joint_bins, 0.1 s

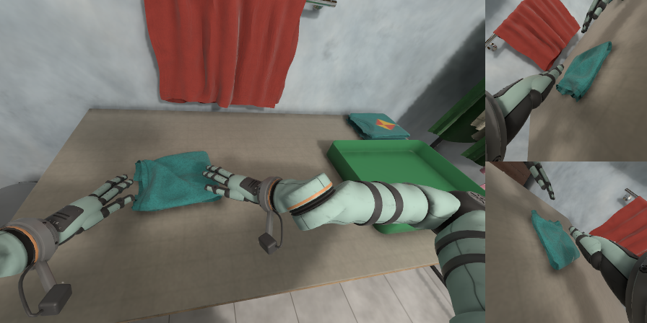R joints 61 74 -41 142 59 -73 77, 505 -133 787, 24 14 -96, 83 48 27, 25, tips 47 87 62, 22 120 81, 3 129 86. L joints 61 63 -39 138 59 -82 77, 517 106 783, 24 -14 -96, -83 48 -28, 25, tips 48 -87 62, 22 -120 81, 4 -129 85. Torso joints 77. Base. Head -21 24. Camera 279 -33 1162, 64 -32 -70, -33 -94 13

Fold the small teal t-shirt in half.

124 129 125 127 120 133 129 79 128 128 128 128 128 128 128 128 128 126 124 125 127 121 128 129 78 128 128 128 128 128 128 128 128 128 128 128 128 128 128 128
